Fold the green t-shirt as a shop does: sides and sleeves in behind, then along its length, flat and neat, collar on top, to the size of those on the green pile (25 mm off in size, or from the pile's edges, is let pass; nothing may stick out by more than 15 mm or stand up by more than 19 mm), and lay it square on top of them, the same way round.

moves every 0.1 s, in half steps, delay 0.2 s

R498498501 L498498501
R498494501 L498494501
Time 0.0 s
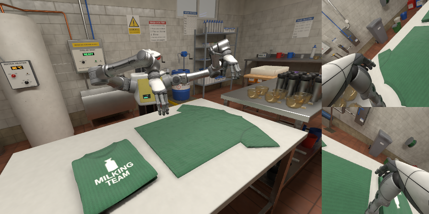C522 R498569420500600500525500403104t509490633i525612635m507613635r489613631e407531465 L617553506500600500475500597104t509510633i525388635m507387635r489387631e622557600

R498486501e504490499 L497486503e500486500
R497474503e502478499 L497474503e500474500
R497462503e502466499 L497460503e500462500
R498452501e504460499 L495450503e498450500
R498446501e506454501 L496444501e498444500
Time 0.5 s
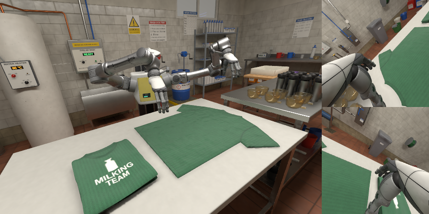C522 R498563421500600500525500403104t509490633i525612635m507613635r489613631e407526465 L617547507500600500475500597104t509510633i525388635m507387635r489387631e622552600

R498450501e504458499 L498450501e498448500
R498452501e504458499 L498452501e500452502
R498454501e504458499 L498454501e500454500
R498458501e502460499 L497458503e500458500
R496456501e502460499 L497456503e500454500
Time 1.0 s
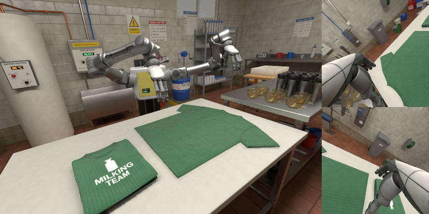C522 R498551421500600500525500403104t509490633i525612635m507613635r489613631e407514465 L617535506500600500475500597104t509510633i525388635m507387635r489387631e622539600

R498454501e504458499 L498452501e500452500
R498454501e504458499 L498452501e500452500
R497456503e504460499 L497456503e500456500
R497458503e502462499 L497458503e500458500
R498456501e504460499 L497456503e500454500
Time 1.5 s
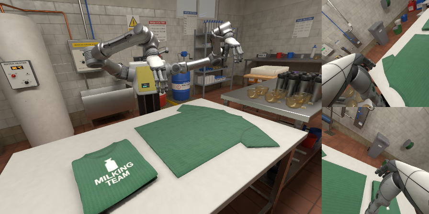C522 R498540421500600500525500403104t509490633i525612635m507613635r489613631e407502465 L617524506500600500475500597104t509510633i525388635m507387635r489387631e622528600

R496454501e504460499 L498454501e500452500
R496458501e504462499 L496456501e500454500
R498462501e502464499 L495460503e500460500
R498468501e503466497 L497468503e502468500
R497478503e503476497 L498478501
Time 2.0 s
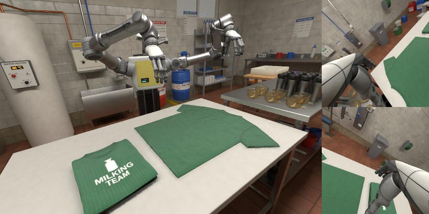C522 R498529420500600500525500403104t509490633i525612635m507613635r489613631e407492465 L617513506500600500475500597104t509510633i525388635m507387635r489387631e622517600

hold
hold
hold
hold
hold
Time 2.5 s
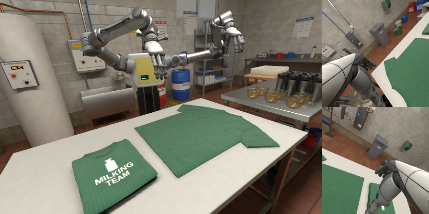C522 R498527420500600500525500403104t509490633i525612635m507613635r489613631e407488464 L617510506500600500475500597104t509510633i525388635m507387635r489387631e622514600

B501500502
L497498503 B508498513
B519494531
B530491548
B536490559
B539490562
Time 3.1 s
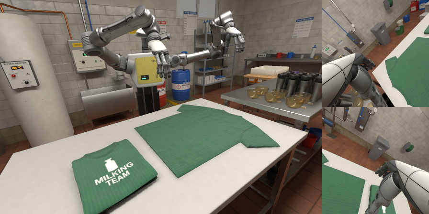C522 R508526419500600500531500405104t509490633i525612635m507613635r489613631e417489453 L621510511500600500470500595104t509510633i525388635m507387635r489387631e621514605

B537490559
B530492548
B519495532
B508498514
hold
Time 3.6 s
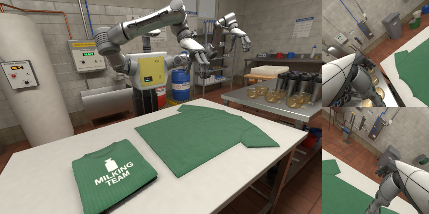C522 R543527410499600500549501413104t509490633i525612635m507613635r489613631e444488429 L636511524499600500451500587104t509510633i525388635m507387635r489387631e616515616

hold
hold
hold
R501502496
hold
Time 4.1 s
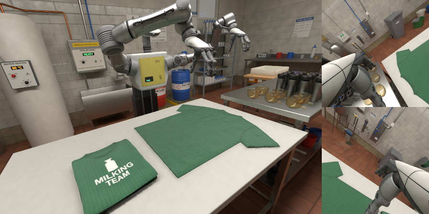C522 R544526411500600500550500413104t509490633i525612635m507613635r489613631e445488429 L636510526500600500450500587104t509510633i525388635m507387635r489387631e616514617

hold
hold
R497498503
R501502506505502495500
R507504514511504490500
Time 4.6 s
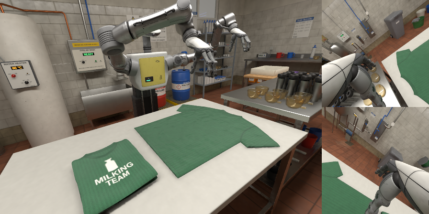C522 R544526411500600500550500413104t509490633i525612635m507613635r489613631e445488429 L636510526500600500450500587104t509510633i525388635m507387635r489387631e616514617

R513504524516506483500e499506498
R518502537524510477500e497506497
R522498548534514471500e491510496
R526496555543518465500e487514493
R529490562554522461500e485516492
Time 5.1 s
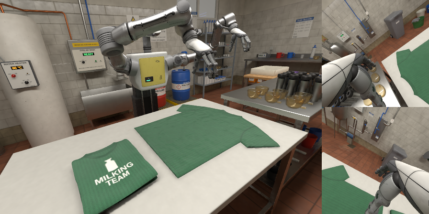C522 R549528418514598514545507411104t509490633i525612635m507613635r489613631e443490428 L636510526500600500450500587104t509510633i525388635m507387635r489387631e616514617

R530480567565528460500e481520492
R529470568574534458500e484526490
R529456568584538458500e480528489
R525442561597542461500e478526491
R520430548609548464500e478528491
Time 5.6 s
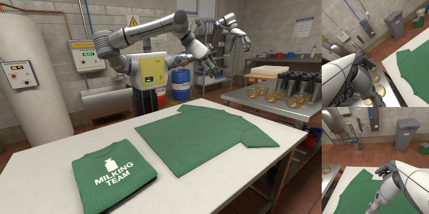C522 R559522436553567553531543415104t509490633i525612635m507613635r489613631e438494426 L636510526500600500450500587104t509510633i525388635m507387635r489387631e616514617

R512422529618552470500e469528491
R506418510627552474500e471530491
R499422485636554479500e469536491
R495428462643554484500e471538491
R488440436653552488500e469536493
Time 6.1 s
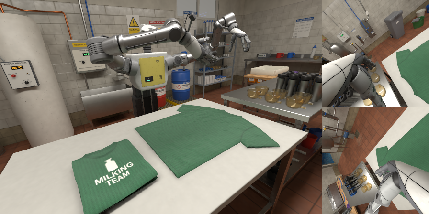C522 R565500444587488547523595481104t509490633i525612635m507613635r489613631e430500424 L636510526500600500450500587104t509510633i525388635m507387635r489387631e616514617

R482458411659552488500e468536495
R477482388663554487500
R469510361670558486500
R461544343670564482500
R450580338659568480500
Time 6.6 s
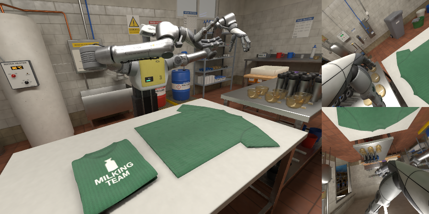C522 R563488419588474459548540578104t509490633i525612635m506613635r489613631e421508422 L636510526500600500450500587104t509510633i525388635m507387635r489387631e616514617

R439612346642572482500
R431636363626572486500
R423652390613572492500e490556498
R419660417601570497500e494560501
R417660444590566503500e493552503
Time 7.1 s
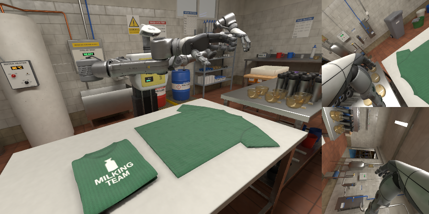C522 R547518378548551429583448519104t509490633i525612635m506613635r489613631e416521422 L636510526500600500450500587104t509510633i525388635m507387635r489387631e616514617

R415652468581562507500e498542501
R417640487570558510500e495534503
R423624503561552512500e497530503
R431606515553544512500e501532502
R440586519542536512500
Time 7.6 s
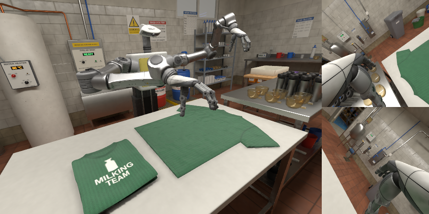C522 R525559369515594468572468438104t509490633i525612635m506613635r489613631e413532423 L636510526500600500450500587104t509510633i525388635m507387635r489387631e616515617

R452568520532530512500
R463550518524522510500
R474530514517514506500
R486514507
R493504503501502502500
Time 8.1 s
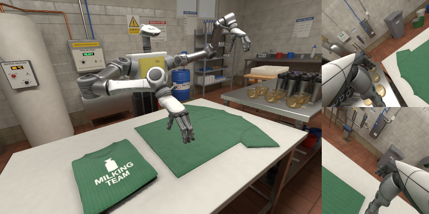C522 R512579374501600498553498415104t509490633i525612635m506613635r489613631e412537423 L636510526500600500450500587104t509510633i525388635m507387635r489387631e616514617

hold
hold
hold
hold
R496496501
R495496503
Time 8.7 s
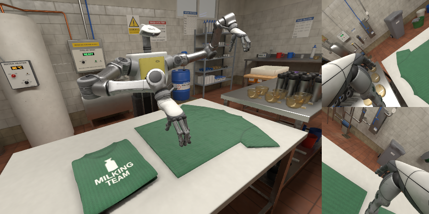C522 R511580375500600500551500414104t509490633i525612635m506613635r489613631e412537423 L636510526500600500450500587104t509510633i525388635m507387635r489387631e616514617

hold
hold
hold
Rt500503501i500497501m500497500r500497500 L497500497t500497501i500503501m500503500r500503500
Rt501506501i500494501m500493500r500493500 L496502491t501494501i500507501m500507500r500507500
R496502499t501509500i500491500m500491500r500491500 L494504482t501491500i500509500m500509500r500509500
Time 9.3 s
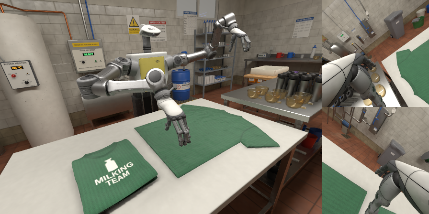C522 R511580375500600500551500414104t509491633i525612635m506612635r489612631e412537423 L636511525500600500450500587104t509509633i525388635m507388635r489387631e616514617

R496504499t502510500i500490499m500490500r500490500 L492504471t502490500i500510499m500510500r500510500
R496506499t502509500i500491499m500490500r500490500 L491508461t502491499i500509499m500510500r500510500
R496506499t502510500i500491500m500489500r500489500 L491514453t502491500i500510500m500511500r500511500e486436497
R496508499t502510500i500490500m500489500r500489500 L492518447t502490500i500510500m500511500r500511500e495452485
R498510500t502510500i500490500m500489500r500489500 L492520445t502490500i500510500m500511500r500511500e518500457
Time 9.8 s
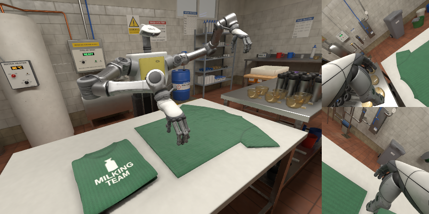C522 R511581375500600500551500414070t512507634i525594635m506594635r489594631e412537423 L635514515500600501450499587070t511493634i525406635m506406635r489406631e614504616

R498512500t502510500i500490500m500489500r500490500 L492524437t502489500i500510500m500511500r500510500e540548425
R498512500t502510500i500490500m500490500r500495500 L492532422t502489500i500506500m500506500r500506500
R499514498i500495500m500495500r500495500 L490538411t500492500i500505500r500505500
R497516497t500502500i500496500m500497500r500496500 L487542407t500502500i500501500m500501500r500501500
R494516499t500498500i500499500m500499500r500496500 L485544408t500502500i500503500m500504500r500503500
